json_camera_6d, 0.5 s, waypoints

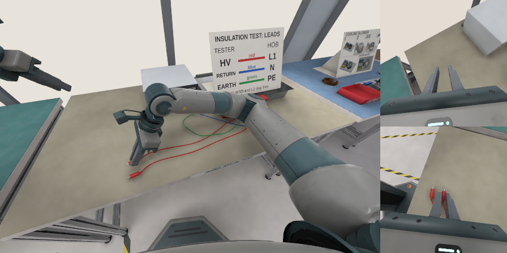R -202 122 459, -47 74 47, -42 -66 62, 13. L -490 -151 484, 5 16 99, 100 7 -6, 30. Base. Camera 454, 0 -68 -73
{"right": {"position": [-0.202, 0.122, 0.459], "rotation": [-0.775, -0.098, -0.624, -0.418, -0.662, 0.622], "gripper": 0.013}, "left": {"position": [-0.490, -0.151, 0.484], "rotation": [0.080, -0.984, 0.158, 0.996, 0.071, -0.062], "gripper": 0.030}, "base": [0.000, 0.000, 0.000]}

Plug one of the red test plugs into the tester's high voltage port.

{"right": {"position": [-0.178, 0.042, 0.471], "rotation": [-0.852, -0.374, -0.367, 0.026, -0.730, 0.683], "gripper": 0.000}, "left": {"position": [-0.489, -0.151, 0.484], "rotation": [0.076, -0.985, 0.156, 0.996, 0.066, -0.063], "gripper": 0.030}, "base": [0.000, 0.000, 0.000]}
